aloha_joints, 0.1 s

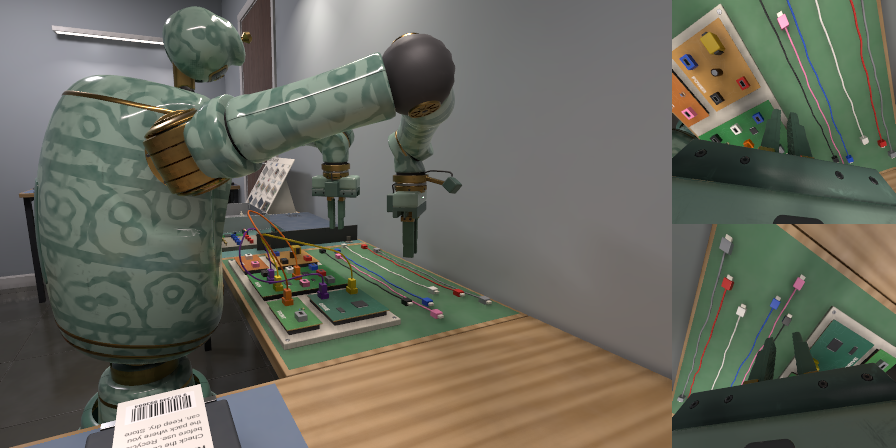R joints 127 39 -119 106 -103 87 82, 507 -196 917, 2 -3 -100, -73 -69 0, 25. L joints 114 19 -97 107 -117 105 103, 454 44 931, 5 5 -100, 76 -65 0, 11. Torso joints 235. Base. Camera 48 -824 1121, 41 89 -20, 91 -42 1
[1.982, 0.337, -1.698, 1.869, -2.043, 1.826, 1.803, 0.10, 2.212, 0.673, -2.079, 1.854, -1.793, 1.522, 1.437, 0.23, 0.235, 0.000, 0.000, 0.000]

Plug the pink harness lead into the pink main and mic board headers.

[2.020, 0.295, -1.799, 1.816, -2.140, 1.895, 1.930, 0.10, 2.217, 0.614, -2.139, 1.883, -1.944, 1.545, 1.721, 0.23, 0.235, 0.000, 0.000, 0.000]
